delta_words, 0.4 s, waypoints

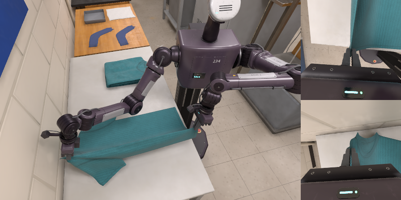R -381 802 340, -25 94 -23, -24 17 95, 4. L 229 803 495, -18 97 -16, -24 12 96, 4. Base. Camera 987, -1 76 65, 100 1 0

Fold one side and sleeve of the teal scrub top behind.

R right 1 up 4 near 2 tipaway 0 open 1 L up 4 near 2 tipaway 0 open 1 B500500500
